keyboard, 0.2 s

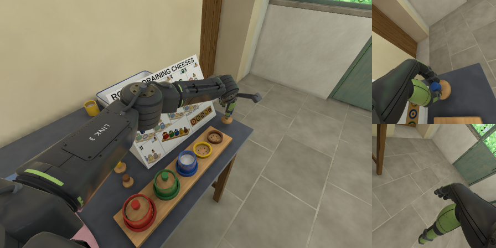R 580 384 -128, 0 100 0, 31 0 95, 96, tips 15 -12 123, 21 106 124, 4 106 125, -13 107 122, -28 104 102. L 185 502 566, 0 100 0, -39 0 -92, 15, tips 15 -32 124, 23 -62 125, 6 -62 125, -9 -41 57, -21 -41 52. Base. Head 18 45. Camera 575, 0 71 71, 100 0 0

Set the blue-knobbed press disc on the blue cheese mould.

L> a9 r28 s13 q2 x15 ring -1 -1 -1 little 0 -1 -1
